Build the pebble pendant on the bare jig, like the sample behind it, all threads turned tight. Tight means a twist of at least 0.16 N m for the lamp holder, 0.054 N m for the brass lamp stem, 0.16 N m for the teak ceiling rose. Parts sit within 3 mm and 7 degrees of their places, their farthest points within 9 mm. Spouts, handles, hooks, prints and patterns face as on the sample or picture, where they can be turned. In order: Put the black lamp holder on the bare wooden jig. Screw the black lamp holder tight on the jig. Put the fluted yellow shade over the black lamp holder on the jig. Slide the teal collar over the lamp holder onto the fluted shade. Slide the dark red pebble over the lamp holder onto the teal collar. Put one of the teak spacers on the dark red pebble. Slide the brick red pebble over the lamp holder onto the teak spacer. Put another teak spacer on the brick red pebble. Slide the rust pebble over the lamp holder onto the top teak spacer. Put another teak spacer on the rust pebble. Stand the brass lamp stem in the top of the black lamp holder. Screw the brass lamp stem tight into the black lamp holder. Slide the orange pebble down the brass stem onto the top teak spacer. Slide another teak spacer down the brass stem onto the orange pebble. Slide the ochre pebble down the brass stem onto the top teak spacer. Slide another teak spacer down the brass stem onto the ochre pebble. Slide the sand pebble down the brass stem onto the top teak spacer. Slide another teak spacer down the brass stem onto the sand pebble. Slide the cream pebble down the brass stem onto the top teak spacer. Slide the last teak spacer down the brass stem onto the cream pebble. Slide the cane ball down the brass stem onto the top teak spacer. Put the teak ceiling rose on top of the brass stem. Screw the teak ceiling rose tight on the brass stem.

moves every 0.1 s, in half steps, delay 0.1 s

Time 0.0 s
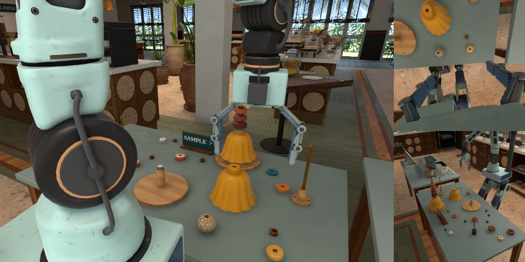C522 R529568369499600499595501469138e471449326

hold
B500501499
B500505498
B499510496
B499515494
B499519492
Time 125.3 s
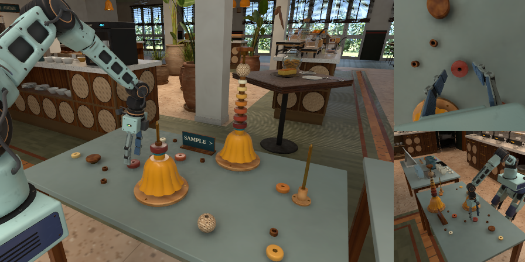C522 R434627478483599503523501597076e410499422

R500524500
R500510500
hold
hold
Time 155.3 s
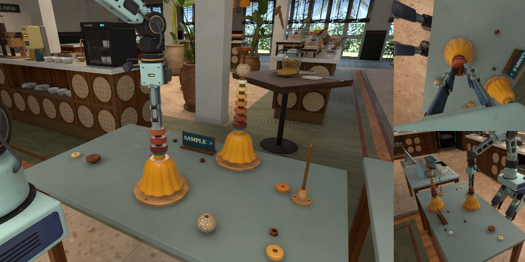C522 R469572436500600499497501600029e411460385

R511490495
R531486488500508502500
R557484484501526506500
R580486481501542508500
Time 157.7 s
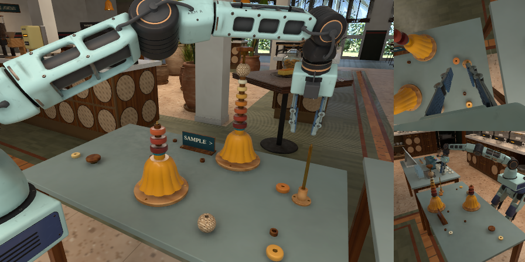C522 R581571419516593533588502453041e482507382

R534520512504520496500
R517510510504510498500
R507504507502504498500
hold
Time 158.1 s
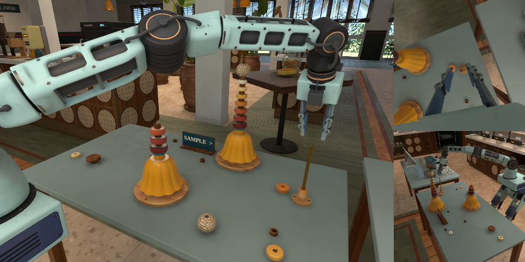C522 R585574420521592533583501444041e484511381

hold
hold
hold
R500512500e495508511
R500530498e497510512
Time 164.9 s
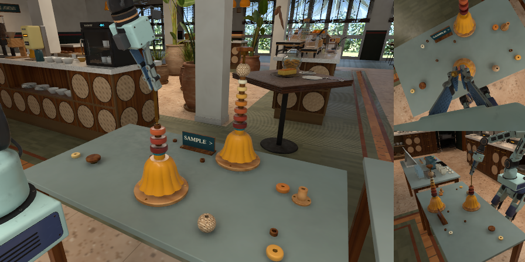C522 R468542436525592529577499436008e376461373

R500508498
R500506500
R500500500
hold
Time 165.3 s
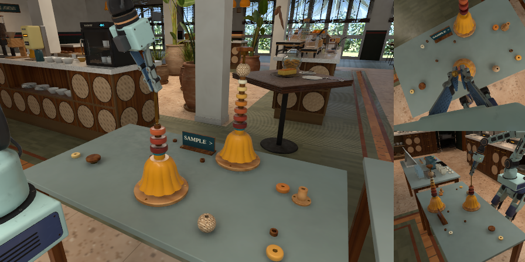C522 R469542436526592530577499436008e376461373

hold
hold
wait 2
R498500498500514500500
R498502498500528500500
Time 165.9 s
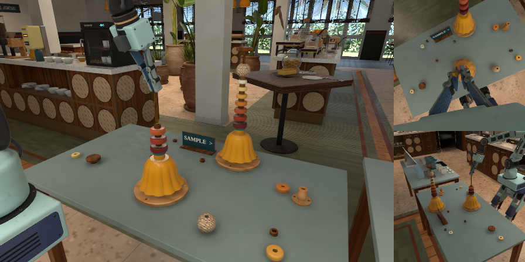C522 R469542436526592529574500433008e374462374

R498502500500540500500
R498502500500546502500
R498502500500550500500
R498502500500550500500
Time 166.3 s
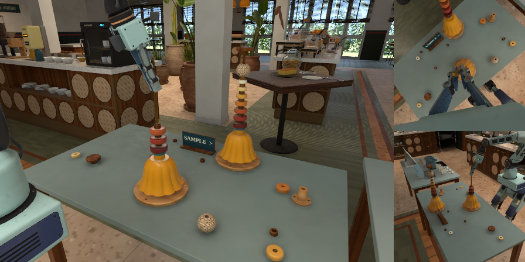C522 R469543436534592519548500413008e366472384

R498502500500550500500
R498502500500550500500
R498502500498550500500
R498502500498550500500e496556555
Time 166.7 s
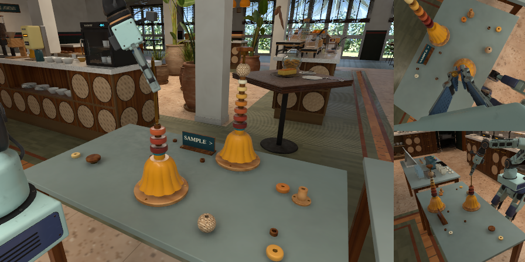C522 R469543436539592505513500401008e362483395

R498502500500550500500
R498502500500550500500
R498502502500550500500
R498502502500548500500
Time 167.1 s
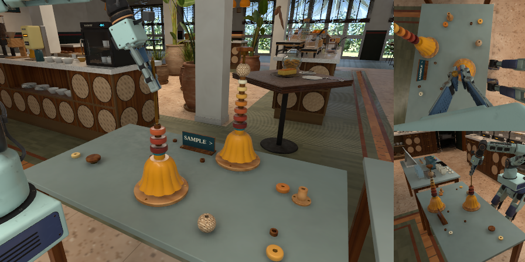C522 R469543436538592490476499403008e364493405

R500502500500548500500e527536539
R500502500500550502500
R500502502500550500500
R498502502500550500500
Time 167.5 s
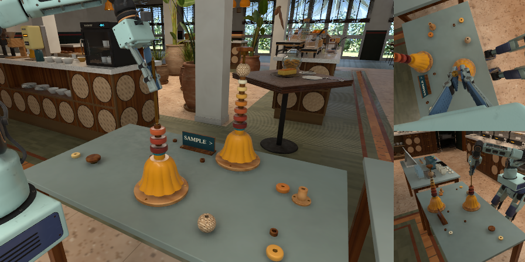C522 R469543437532592476442499418008e371500413

R500502502502550500500e540526532
R500502502502548500500
R500502502502542500500
R500500502500534500500e529498511
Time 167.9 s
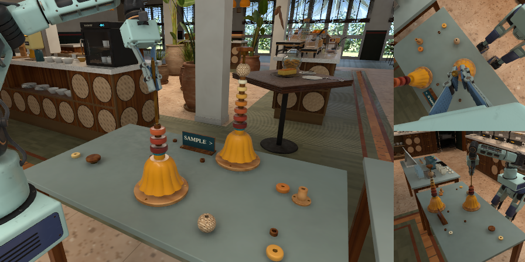C522 R469543437523592467418500443008e380504419

R500498502502520500500
R500494500e503480492
Re501482492
hold
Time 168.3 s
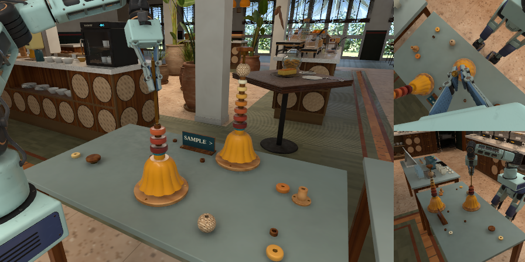C522 R469543437519592465413500450008e382502419

R498492502500500500500
hold
hold
R500500500
hold
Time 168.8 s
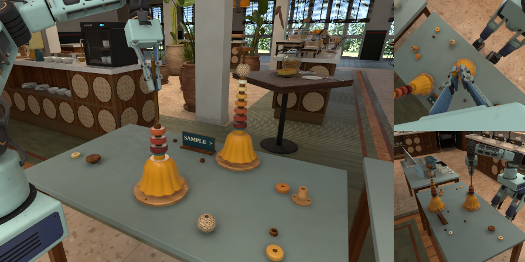C522 R469543437519592465413500451008e382501419

hold
hold
R498500500500500500510
R498500500500500500508
hold
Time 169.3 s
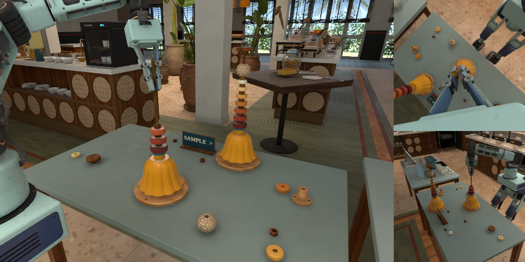C522 R469543437519592465413500451013e382501419

hold
R500500500500500500507
R500498500500490500500
R500496500502478502500
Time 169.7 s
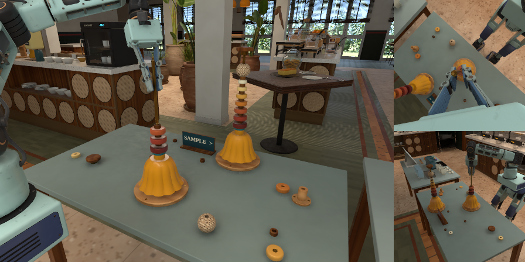C522 R469542437520592466414500448022e381501418

R498498498504458504500
R498502498504438504500
R498504496504424504500e448456448
R498504496505414506500
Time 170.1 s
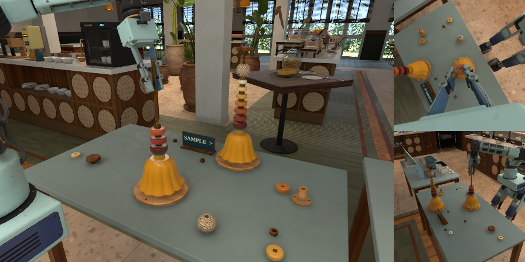C522 R468543436529593480444500417023e372493410

R500504496503410508500e472432431
R500506496501410508500
R500506498499412508500
R500506498499410508500
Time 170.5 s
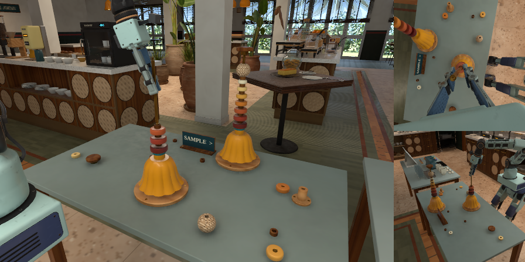C522 R468544436529596501507499400023e370477394

R502504496497410508500e548422428
R502506498497410508500
R504506500495410507500
R504506500494410505500e581448447
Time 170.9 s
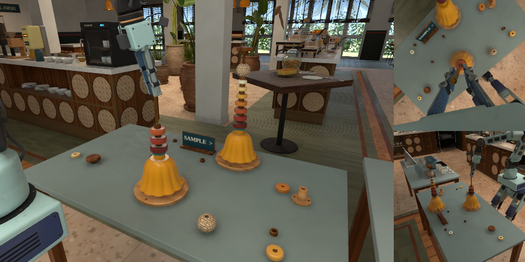C522 R468545435517597515567500426023e383461379

R502504500494408505500
R502504500492412503500
R502504500492410503500e565486489
R502506502492410501500
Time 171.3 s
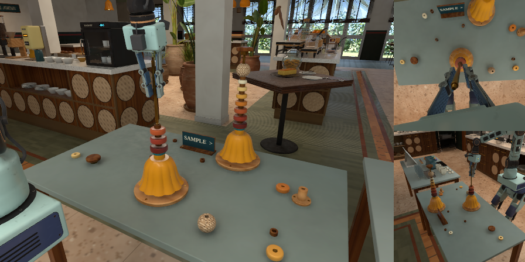C522 R469547435502599516599500486023e399455372

R502506504492412499500
R502506502492410499500e529508525
R500506502492412497500
R498508504494412497500
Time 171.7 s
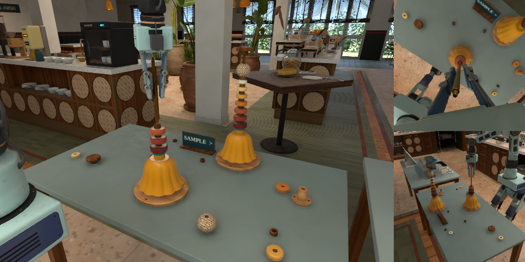C522 R469548436494599509587501550023e407456377

R498506502495410494500
R500506502495412493500e509504509
R498506500497410492500
R498508502497414492500
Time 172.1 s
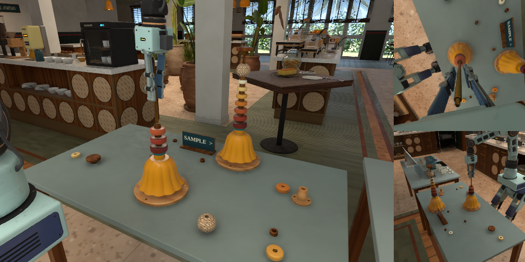C522 R469549436495600501537501593023e409457378

R500504500499422492500
R498504502499434494500
R500502500500452496500e500498496
R500502500500470498476
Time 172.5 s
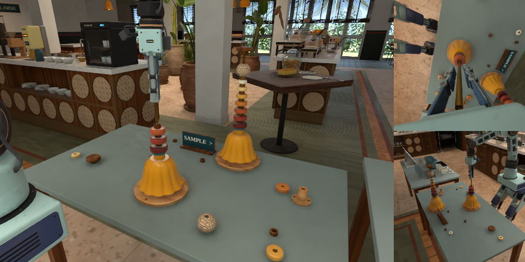C522 R469550436499600499488501599023e411456376

R498502500500484498500
hold
hold
hold
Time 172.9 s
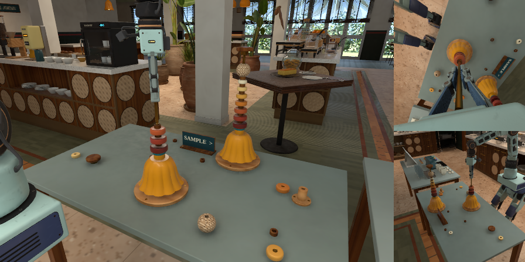C522 R468551436500600499481501598009e410456376

hold
R500500500500502500500
R500500500500524500500
R500500500500552500500
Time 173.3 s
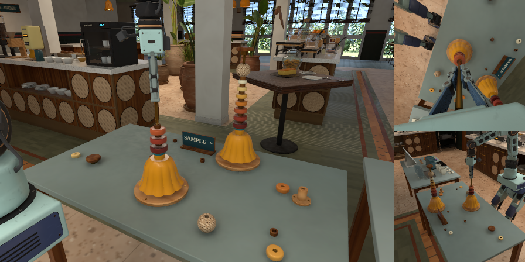C522 R468551436500600499488501599008e410456376

R500500500500580500500e485506512
R500500500500600500500
R500500500500608500500e478510519
R500500500500610500500
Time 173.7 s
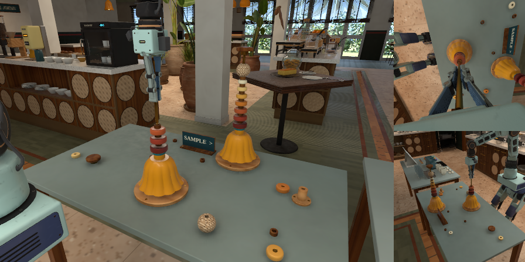C522 R469551437499600499554501584008e407457379

R500500500500608500500e474512523
R500500500500610500500
R500500500500608498500e469518530
R500500498498610500500
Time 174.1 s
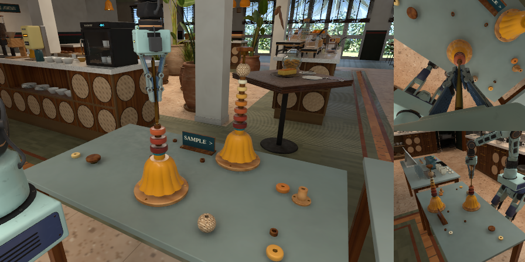C522 R469551437500600500598500519008e401460385

R500500498498610500500e468526538
R500500498498608500500
R500500500500610500500e468532540
R500500500500610500500
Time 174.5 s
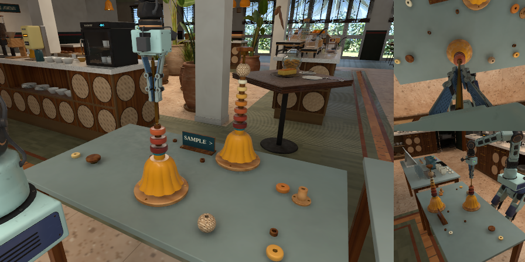C522 R469551437499600500580500441008e394466393

R498500500498608500500e472538541
R498500500498610500500
R498500500500610500500e476544541
R498500500500608500500
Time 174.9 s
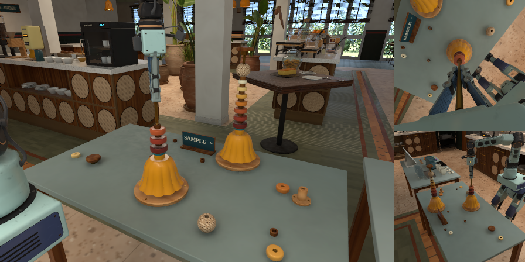C522 R469551436499600500512500401008e389474401

R498500500500608500500e482546540
R498500500500608500500
R498500500498610500500
R498500500498608500500e492548535
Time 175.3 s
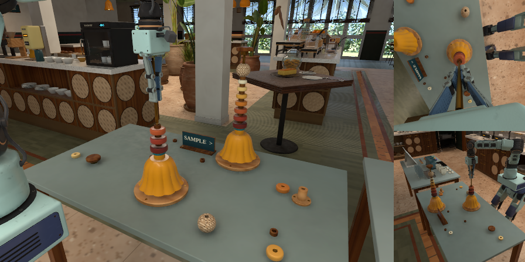C522 R469551436500600500436499423008e386484409

R498500500500610500500
R498500500500610500500e495546531
R500500500500610500500
R500500500500608500500
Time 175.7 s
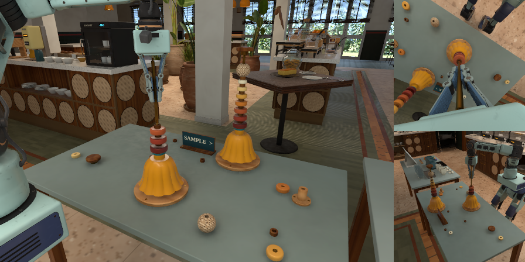C522 R469551436500600500400500494008e385494416

R500500500500608500500e501518510
R500500502500610500500e500508504
R500500502500598500500e500498500
R500500500500578500500
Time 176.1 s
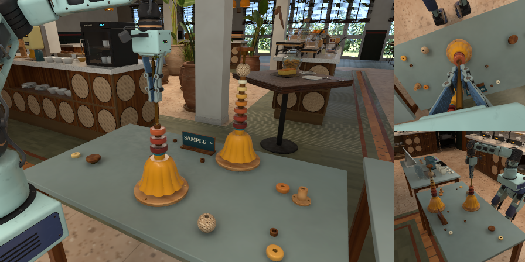C522 R469551436500600500425500566008e385496417

R500500500500550500500
hold
hold
R500500500500500500510
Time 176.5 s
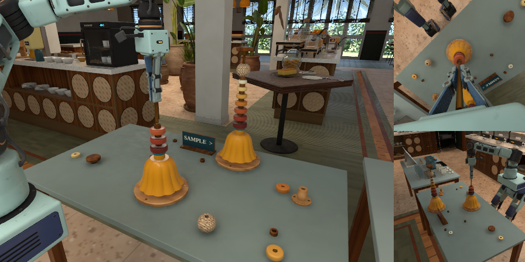C522 R469551436500600500441500581008e385498418

R500500500500500500508
hold
hold
R500500500500498500507
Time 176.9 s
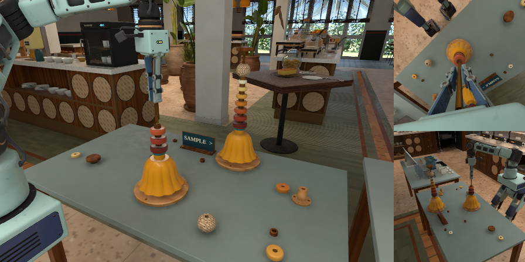C522 R469551436500600500441500581016e385498418

R500500500500476500500
R500500500500446500500
R500500500500418500500
R500500500500400500500e501464476
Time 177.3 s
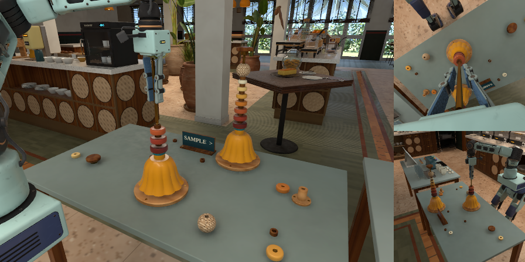C522 R469551436500600500416500555023e385493415

R500498500500392500500
R500498500500390500500
R500500500500390500500e507456469
R500500500500392500500
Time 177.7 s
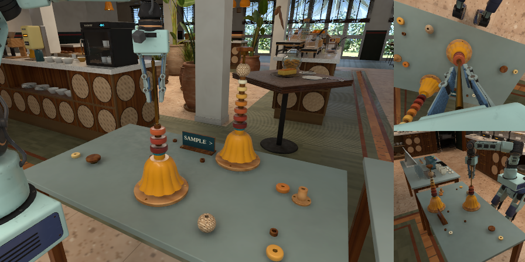C522 R469551436499600499403499476023e386484409

R500500500500392500500
R500500500502390500500e514456464
R500500500502388500500
R500500500500388500500
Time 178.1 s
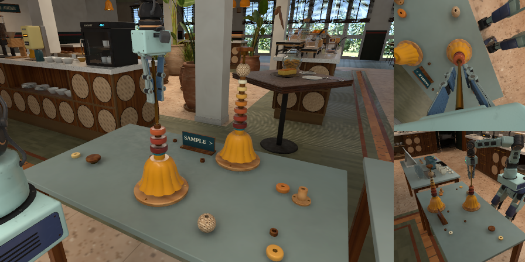C522 R469551437499600500452499412023e389474401

R500498500500390500500e522462461
R500498500500390500500
R500500500500392500500
R500500500500388500500e528468461
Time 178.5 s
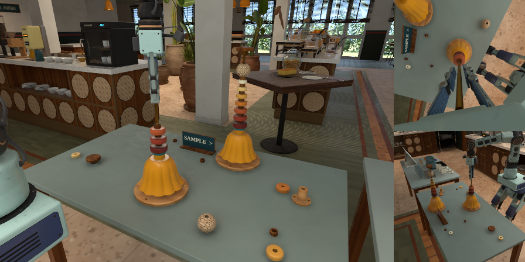C522 R469551437499600499531499405023e395466392

R500500500500388500500
R498500500500388500500
R502500500500388500500e528478467
R500500500500392500500
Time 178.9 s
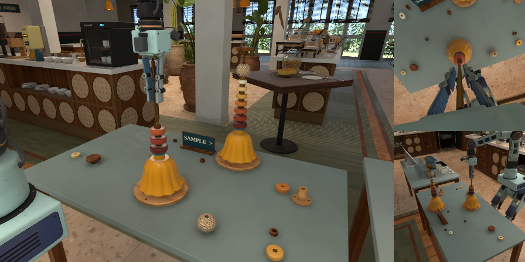C522 R469551436500600499591500460023e402460384

R498500502500390500500
R500498500500390500500e523486475
R502498498500390500500
R500500500500390500500
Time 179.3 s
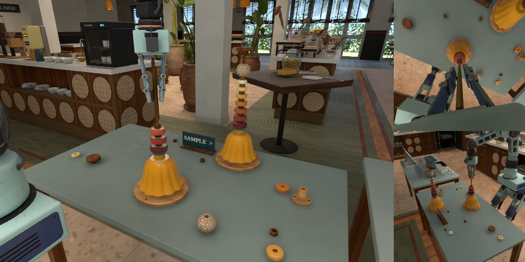C522 R469551437500600499592500540023e407457379

R500500500500390500500e518494484
R500500500500392500500
R500500500500390502500
R502500498500390500500
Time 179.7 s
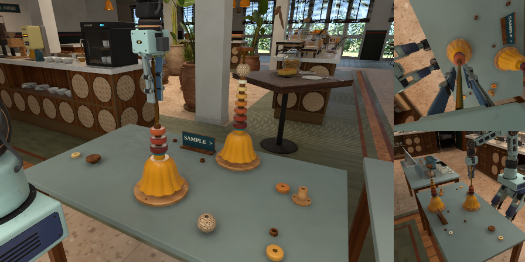C522 R468551436500600499533501594023e411456375

R500500500500402500500
R498500500500418500476e506498495
R500500500500450500500
R500500500500482500500
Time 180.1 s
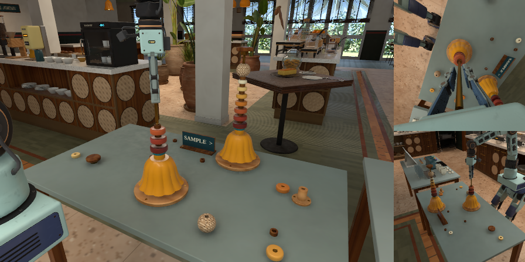C522 R469551437500600499475501597012e413455374

R500500500
hold
hold
R500500500500502500500
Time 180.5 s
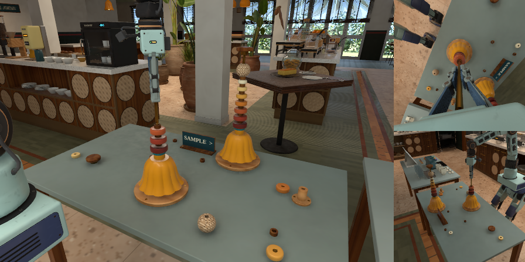C522 R469551436500600499474501597008e413455374

R500500500500524500500
R500500500500552500500
R500500500500580500500
R500500500500598500500e485504512
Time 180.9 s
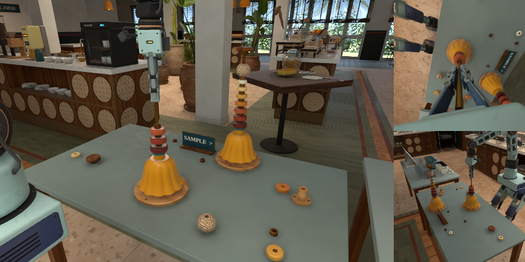C522 R469551436500600499509501600008e412455374

R500500500500608500500
R500500500500608500500
R500500500500610500500e480506516
R500500500500608500500
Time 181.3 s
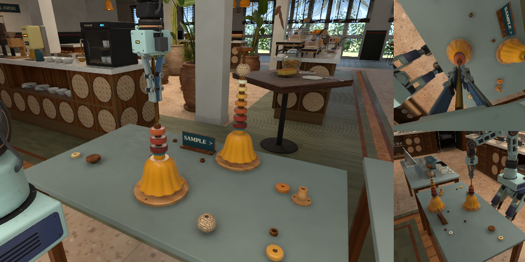C522 R469551436499600499578501562008e409456377

R500500500500610500500
R500500500500608500500e474512523
R500500500500610500500
R500500500500610500500
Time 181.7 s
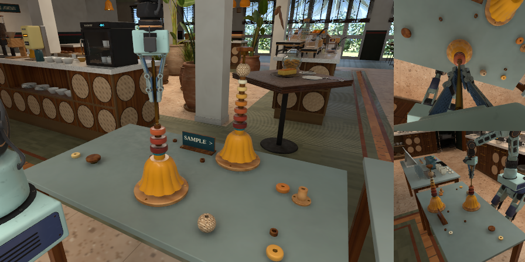C522 R469551437500600499599500485008e404459382

R500500500500610500500e471520531
R500500500498608500500
R498500500498608500500
R500500500500608500500e468528538
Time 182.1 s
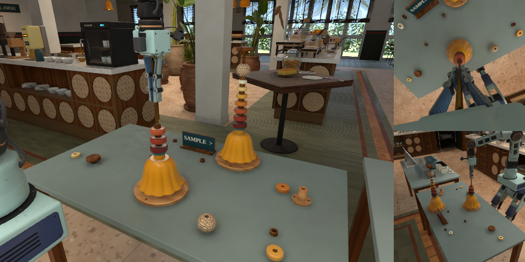C522 R469551437499600499556500417008e398463389

R500500500500608500500
R498500500500610500500
R500500500500608500500e470540542
R500500500498610500500
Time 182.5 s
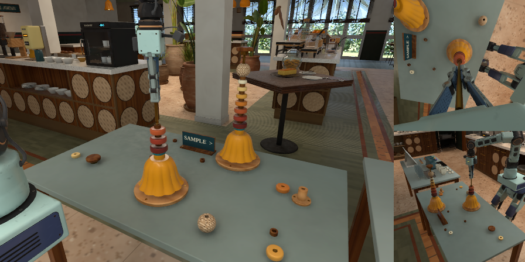C522 R469551436499600500478500402008e391471397

R498500500498608500500
R500500500500608498500e478544539
R500500500500608498500
R500500500498610500500
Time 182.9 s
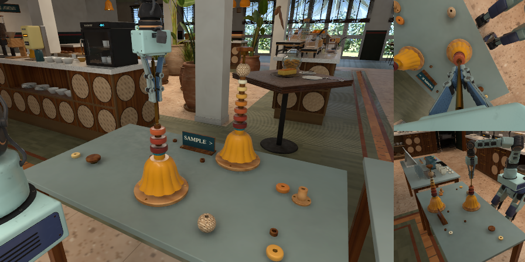C522 R469551436500600500414500449008e387480406

R500500500500608500500e490546535
R500500500500610500500
R498500500500608500500
R500500500500608500500e497546530
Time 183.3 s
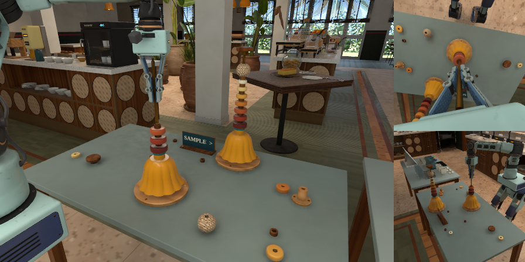C522 R469551436500600500404500527008e385489413

R500500500500598500500
R500500500498580500500
R500500500498548500500
R500500500500520500500
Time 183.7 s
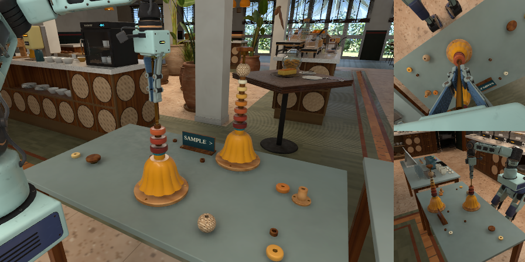C522 R469551437500600499434500575008e385496417

hold
hold
R500500500500500500510
R500500500500500500508
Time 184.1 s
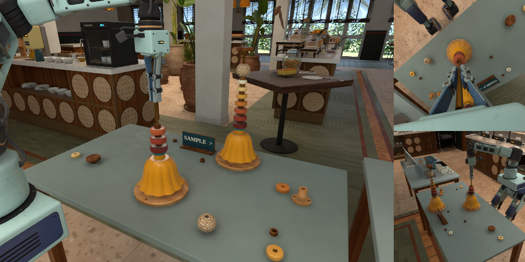C522 R469551436500600500436500577010e385496417

hold
hold
R500500500500498500507
R500500500500476500500e500496498
